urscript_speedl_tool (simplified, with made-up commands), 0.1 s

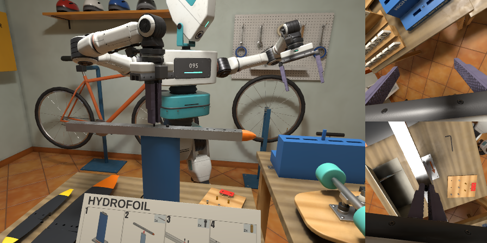R -85 177 652, -1 100 0, 65 1 76, 9. L 543 108 1002, 22 94 -27, -81 33 48, 128. Base. Camera 588, 0 27 96, 100 -1 0

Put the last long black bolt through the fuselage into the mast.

right: speedl(in_tool([-0.001, 0.001, 0.022, 0.00, 0.00, 0.00]), a=5)
right: rq_move(255)
left: speedl(in_tool([0.000, 0.000, 0.000, 0.00, 0.00, 0.00]), a=5)
left: rq_move(0)
set_base([0.000, 0.000, 0.00])
